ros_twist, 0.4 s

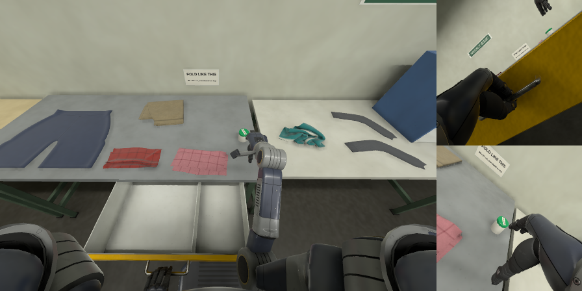R 528 -139 976, 31 0 -95, 95 0 31, 96, tips 15 -12 123, 21 101 126, 4 106 125, -13 107 122, -28 105 102. L 100 194 745, 76 0 -65, -65 1 -76, 0, tips 16 -40 124, 21 -50 125, 4 -45 124, -12 -51 121, -28 -55 110. Base. Head 0 50. Camera 109 2 1493, 64 0 -77, 0 -100 0

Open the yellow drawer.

right_twist: {linear: {x: 0.000, y: 0.000, z: 0.000}, angular: {x: 0.00, y: 0.00, z: 0.00}}
right_gripper: {position: 0.096}
right_thumb: {thumb_x: 0.000, thumb_y: 0.000, thumb_z: 0.000}
right_index: {index_x: 0.000, index_y: 0.000, index_z: 0.000}
right_middle: {middle_x: 0.000, middle_y: 0.000, middle_z: 0.000}
right_ring: {ring_x: 0.000, ring_y: 0.000, ring_z: 0.000}
right_little: {little_x: 0.000, little_y: 0.000, little_z: 0.000}
left_twist: {linear: {x: -0.026, y: 0.000, z: 0.000}, angular: {x: 0.00, y: 0.00, z: 0.00}}
left_gripper: {position: 0.000}
left_thumb: {thumb_x: 0.000, thumb_y: 0.000, thumb_z: 0.000}
left_index: {index_x: 0.000, index_y: 0.000, index_z: 0.000}
left_middle: {middle_x: 0.000, middle_y: 0.000, middle_z: 0.000}
left_ring: {ring_x: 0.000, ring_y: 0.000, ring_z: 0.000}
left_little: {little_x: 0.000, little_y: 0.000, little_z: 0.000}
cmd_vel: {linear: {x: 0.000, y: 0.000}, angular: {z: 0.000}}
head: {pan: 0.00, tilt: 0.00}
